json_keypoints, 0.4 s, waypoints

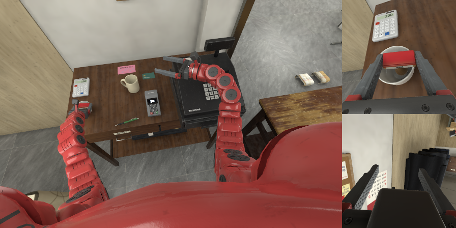R 692 -72 330, 54 84 -11, -84 54 4, 80. L 718 389 77, 83 11 -54, 1 -98 -19, 61. Camera 150 -12 832, 49 -9 -87, -18 -98 0
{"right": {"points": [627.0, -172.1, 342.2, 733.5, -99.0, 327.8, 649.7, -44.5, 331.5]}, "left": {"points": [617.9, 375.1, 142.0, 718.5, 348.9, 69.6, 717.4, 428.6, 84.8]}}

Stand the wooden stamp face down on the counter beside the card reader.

{"right": {"points": [627.3, -172.0, 341.7, 733.8, -98.8, 327.3, 649.9, -44.5, 330.9]}, "left": {"points": [617.9, 377.4, 154.5, 717.9, 354.3, 82.8, 717.9, 424.6, 95.8]}}
